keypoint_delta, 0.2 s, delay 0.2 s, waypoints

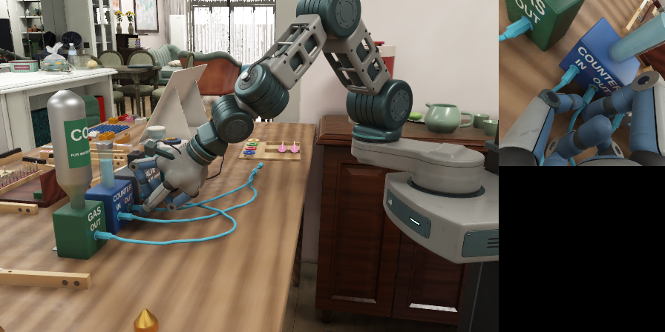R -207 342 829, -67 73 13, 18 -1 98, 4, tips 0 -12 157, 21 0 125, 0 11 158, 23 0 99. Base. Camera 380, 0 29 96, 100 0 0

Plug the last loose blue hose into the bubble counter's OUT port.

R499500499502500505500500496t500508498i500500500m500488494r500500499 B500500500
